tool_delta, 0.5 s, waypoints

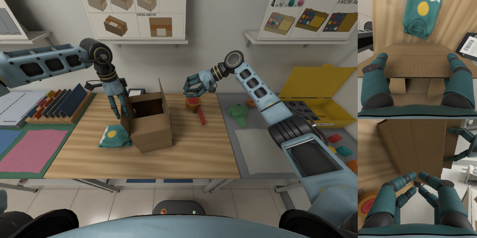R 40 364 454, -79 61 0, -61 -79 0, 3, tips 19 -10 131, 19 10 131, -19 10 131, -19 -10 131. L -251 383 384, 0 100 0, -28 0 96, 112, tips 19 66 131, 19 -66 131, -19 -66 131, -19 66 131. Base. Head 0 52. Camera 637, 0 79 62, 100 0 0

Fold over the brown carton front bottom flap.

R500500500500500500499t500500500i500500500m500500499r500500500 L500500531500500500500t500500500i500500500m500500500r500500501 B500500500
